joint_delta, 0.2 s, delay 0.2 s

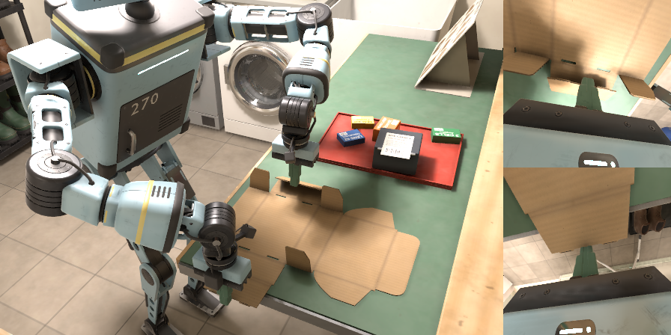R joints 108 38 -106 78 90 -72 -62, 572 -273 835, 0 -1 -100, 98 21 -1, 0. L joints 118 25 -112 97 93 -69 -6, 488 101 879, -1 -1 -100, -97 -22 1, 0. Torso joints 438. Base. Camera 1069 -723 1662, -54 60 -59, 77 63 -5

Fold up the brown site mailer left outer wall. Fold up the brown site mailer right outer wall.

R499500500499500501500500 L473490492482481514500501 B500500500
